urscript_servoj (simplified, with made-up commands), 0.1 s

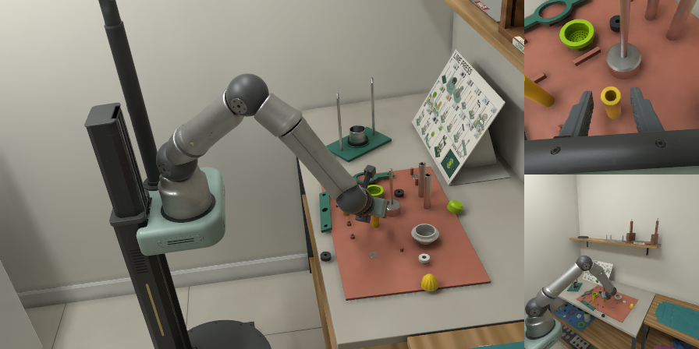R joints 39 44 12 104 57 48 -134, 573 -117 67, 38 62 -68, 85 -52 1, 42. Torso joints 550. Base. Camera 310 -1445 1086, -2 84 -54, 99 -6 -13
servoj([0.6746, 0.7656, 0.2028, 1.8142, 0.9964, 0.8432, -2.3443])
rq_move(158)
set_torso([0.550])
set_base([0.000, 0.000, 0.0000])

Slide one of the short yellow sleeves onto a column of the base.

rq_move(250)
